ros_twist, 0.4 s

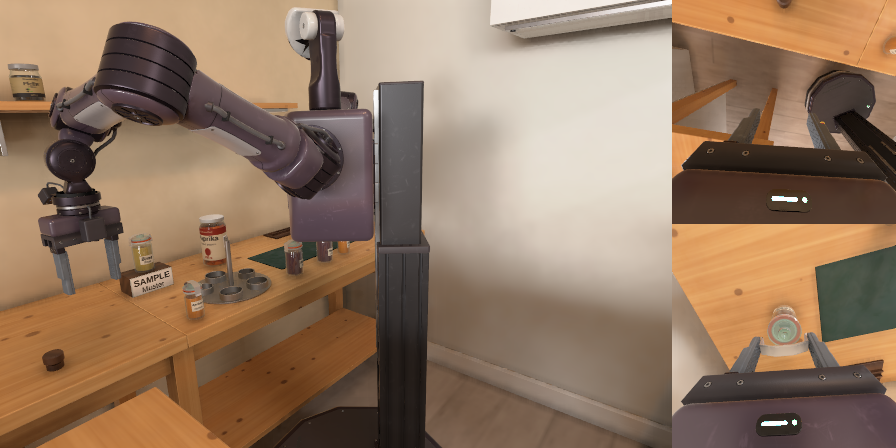R 17 -815 149, 0 0 -100, 71 70 0, 66. L 447 288 234, 0 0 -100, -51 -86 0, 68. Base. Camera -26 937 494, 7 -97 -25, -100 -6 -3

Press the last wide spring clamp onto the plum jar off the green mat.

right_twist: {linear: {x: 0.001, y: 0.000, z: -0.011}, angular: {x: 0.00, y: 0.00, z: 0.00}}
right_gripper: {position: 0.056}
left_twist: {linear: {x: 0.000, y: -0.001, z: 0.000}, angular: {x: 0.00, y: 0.00, z: 0.00}}
left_gripper: {position: 0.068}
cmd_vel: {linear: {x: 0.000, y: 0.000}, angular: {z: 0.000}}
